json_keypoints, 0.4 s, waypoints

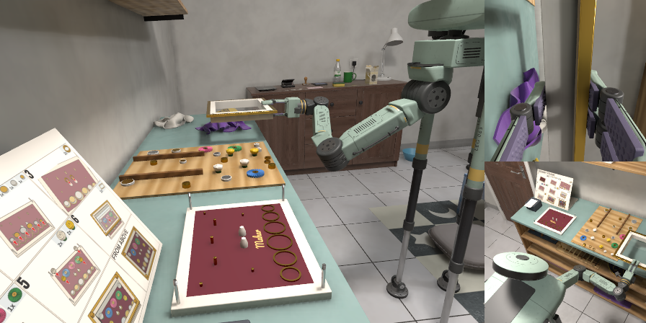R 717 -352 116, 100 0 3, -3 -1 100, 35. Base. Camera 934 1010 383, -7 -93 -35, -99 9 -5
{"arm": {"points": [597.3, -352.1, 111.5, 718.2, -352.1, 87.9, 716.2, -352.4, 143.4]}, "base": [0.0, 0.0, 0.000]}

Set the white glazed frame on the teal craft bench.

{"arm": {"points": [578.2, -379.9, 81.2, 698.2, -380.2, 71.0, 698.2, -380.2, 91.0]}, "base": [0.0, 0.1, 0.000]}
